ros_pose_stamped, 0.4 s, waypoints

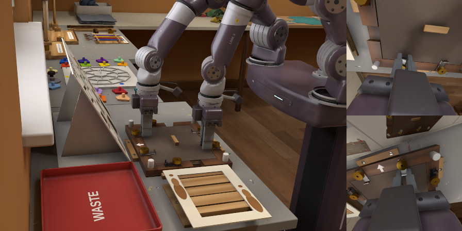R 519 -48 38, 0 1 -100, -9 -100 -1, 15. L 366 66 38, 0 0 -100, -10 -100 0, 15. Base. Camera 804 1054 549, -30 -88 -37, -95 29 6
right_pose: {position: {x: 0.5186, y: -0.0480, z: 0.0381}, orientation: {x: -0.999, y: 0.047, z: -0.002, w: 0.003}}
right_gripper: {position: 0.0148}
left_pose: {position: {x: 0.3662, y: 0.0663, z: 0.0384}, orientation: {x: 0.999, y: -0.048, z: -0.002, w: 0.001}}
left_gripper: {position: 0.0147}
base: {forward: 0.0000, left: 0.0000, turn_left: 0.000}

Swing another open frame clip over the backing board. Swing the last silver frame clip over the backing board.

right_pose: {position: {x: 0.5181, y: -0.0506, z: 0.0354}, orientation: {x: -1.000, y: -0.007, z: 0.001, w: 0.000}}
right_gripper: {position: 0.0001}
left_pose: {position: {x: 0.3659, y: 0.0709, z: 0.0356}, orientation: {x: 1.000, y: 0.007, z: -0.003, w: -0.003}}
left_gripper: {position: 0.0001}
base: {forward: 0.0001, left: -0.0002, turn_left: 0.000}
